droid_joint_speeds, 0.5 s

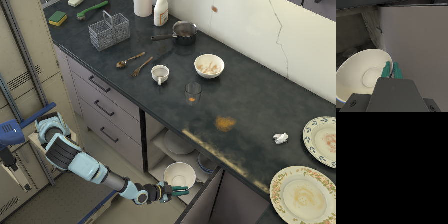R joints 113 50 37 104 89 27 -137, 387 -764 715, 78 -43 -46, -55 -82 -17, 10. Torso joints 425. Camera -205 -1146 2133, 48 41 -78, 67 -75 2

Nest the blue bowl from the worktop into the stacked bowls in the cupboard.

[-0.30, 0.38, 0.00, -0.19, 0.49, -0.13, -0.59, 1.00, 0.000]
